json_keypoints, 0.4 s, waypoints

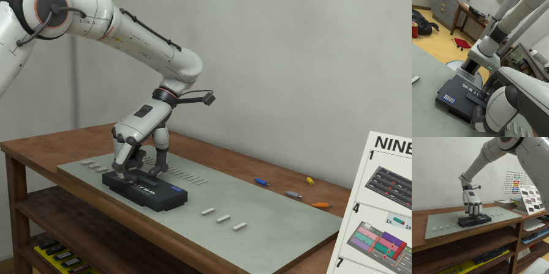R 543 23 44, -1 0 -100, -100 9 1, 19, tips 24 38 155, 24 95 157, 9 62 105, -14 58 90, -30 55 83. Base. Camera -110 -701 437, 74 61 -28, 64 -76 5
{"arm": {"points": [543.8, 23.4, 163.8, 562.2, 21.0, 43.6, 522.9, 24.7, 44.0], "thumb": [24.1, 37.7, 154.6], "index": [24.1, 95.3, 156.6], "middle": [9.1, 61.6, 104.5], "ring": [-13.8, 58.0, 90.3], "little": [-30.4, 54.8, 82.5]}, "base": [0.0, 0.0, 0.000]}

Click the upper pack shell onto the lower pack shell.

{"arm": {"points": [543.8, 25.2, 199.6, 562.6, 21.7, 79.4, 522.2, 25.1, 79.8], "thumb": [24.1, 37.3, 154.3], "index": [24.7, 94.5, 156.4], "middle": [9.1, 61.7, 105.3], "ring": [-13.8, 57.0, 93.8], "little": [-30.1, 54.7, 83.5]}}
